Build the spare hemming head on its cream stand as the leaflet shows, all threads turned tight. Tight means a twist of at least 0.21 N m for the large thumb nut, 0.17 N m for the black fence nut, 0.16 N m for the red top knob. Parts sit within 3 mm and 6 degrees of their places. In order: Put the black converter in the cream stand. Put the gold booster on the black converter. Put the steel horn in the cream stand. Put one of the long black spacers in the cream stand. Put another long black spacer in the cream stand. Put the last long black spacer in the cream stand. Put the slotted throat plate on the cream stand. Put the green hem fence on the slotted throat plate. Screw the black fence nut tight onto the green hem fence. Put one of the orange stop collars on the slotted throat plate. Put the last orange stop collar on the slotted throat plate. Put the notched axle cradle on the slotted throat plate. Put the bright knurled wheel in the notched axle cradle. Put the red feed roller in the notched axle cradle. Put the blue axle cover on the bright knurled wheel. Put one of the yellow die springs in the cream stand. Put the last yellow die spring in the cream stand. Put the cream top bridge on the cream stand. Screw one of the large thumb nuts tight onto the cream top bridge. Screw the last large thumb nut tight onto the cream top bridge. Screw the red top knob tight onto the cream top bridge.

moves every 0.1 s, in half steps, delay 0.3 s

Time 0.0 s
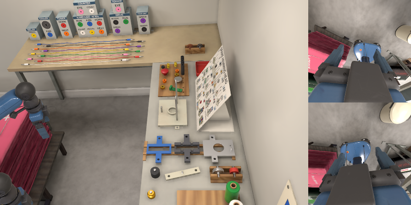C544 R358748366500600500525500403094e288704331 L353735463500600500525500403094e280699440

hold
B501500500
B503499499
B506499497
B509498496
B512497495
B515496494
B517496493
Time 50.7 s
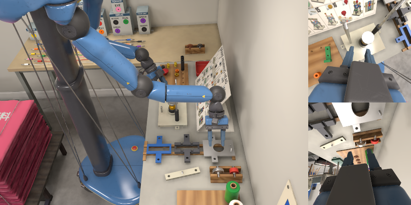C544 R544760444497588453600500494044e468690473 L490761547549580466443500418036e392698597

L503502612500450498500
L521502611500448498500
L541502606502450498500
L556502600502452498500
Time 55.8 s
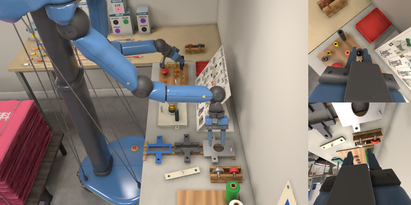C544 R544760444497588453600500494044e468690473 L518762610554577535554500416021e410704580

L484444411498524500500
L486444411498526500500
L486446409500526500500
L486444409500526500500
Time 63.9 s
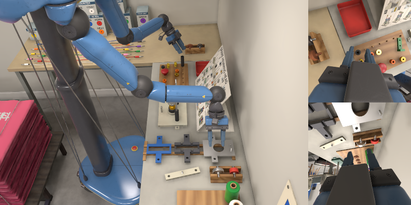C544 R544760444497588453600500494044e468690473 L522762637548582468445500417036e440703598

hold
L500520500
L500542502
L500552500
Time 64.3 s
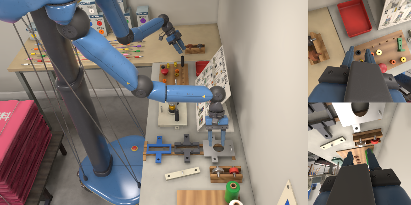C544 R544760444497588453600500494044e468690473 L522763637548582468445500417036e440703598

L498552500
L498546500
L500534500
L500518500
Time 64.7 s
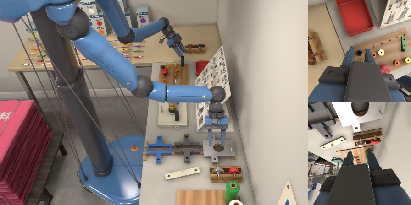C544 R544760444497588453600500494044e468690473 L523770637548582468445500417036e441702600

hold
L498500500
hold
hold
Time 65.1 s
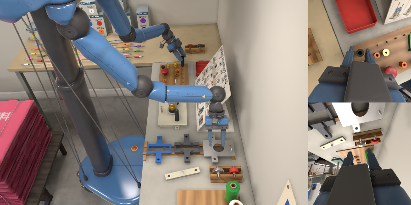C544 R544760444497588453600500494044e468691473 L523778637548582468445500417036e443701601

hold
L500500500500500500474
hold
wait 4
L500490500
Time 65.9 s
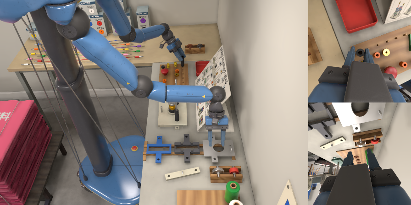C544 R544760444497588453600500494044e468690473 L522778637548582468445500417022e443701601

L500472500
L500458498
L500452498
L500438500
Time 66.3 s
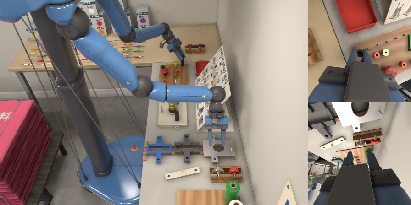C544 R544760444497588453600500494044e468690473 L522777637548582468445500416020e443701601

L500416500
L498402498
L498396492
L493398478
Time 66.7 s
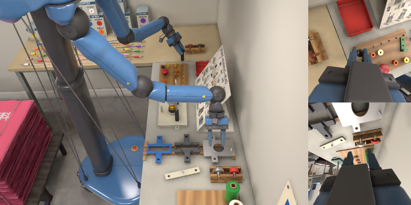C544 R544760444497588453600500494044e468690473 L522764637548582469445500416020e440702599

L486404459
L479418439
L473434421
L468450409
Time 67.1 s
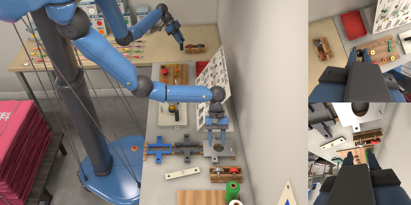C544 R544760444497588453600500494044e468690473 L521742634548582469445501416020e438703596

L466466403
L466474401
L466478399
L466484399
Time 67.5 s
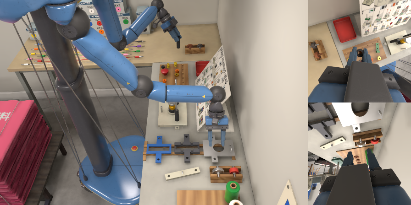C544 R544760444497588453600500494044e468690473 L515729617548582469445501416020e430705587

L465494397
L464506399
L464516401
L466528403
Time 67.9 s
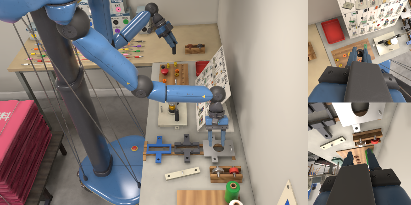C544 R544760444497588453600500494044e468690473 L507724595548582469445501416020e416705577

L468540407
L468550411
L468556413
L470560415
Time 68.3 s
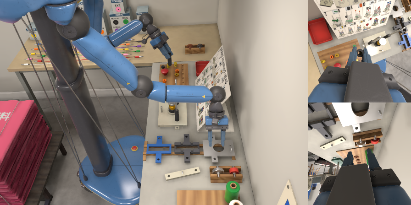C544 R544760444497588453600500494044e468690473 L500729573548582469445500416020e398701575

L470560415
L470562413
L470562413
L472560419
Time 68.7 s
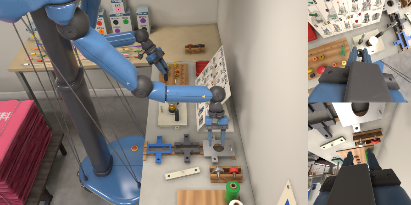C544 R544760444497588453600500494044e468690473 L493741554548582469445500416020e387697589

L475558425
L479554443
L489544468
L496530490
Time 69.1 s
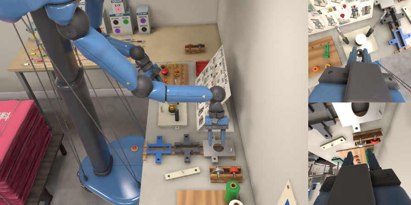C544 R544760444497588453600500494044e468690473 L487754536548582469445500416020e395697604

L498512498
hold
hold
hold
